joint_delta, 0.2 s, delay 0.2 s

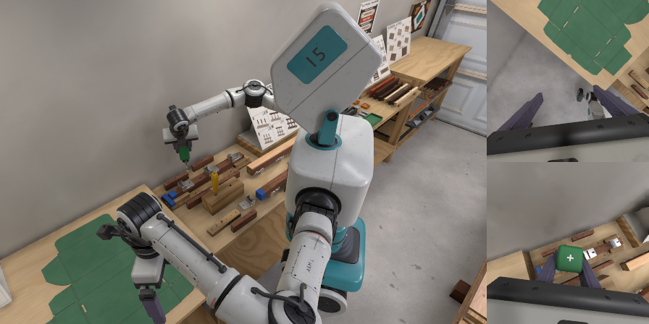R joints 101 7 -106 59 -101 93 -72, 633 -158 245, 26 -42 -87, -85 -53 0, 42. L joints 4 109 14 105 114 -101 38, 346 455 358, 0 0 -100, 33 -94 0, 128. Torso joints 357. Base. Camera 63 718 1020, 25 -72 -64, -95 -32 -1

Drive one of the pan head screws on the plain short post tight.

R497500499502498497502490 L501499500500500499500500 B500500500
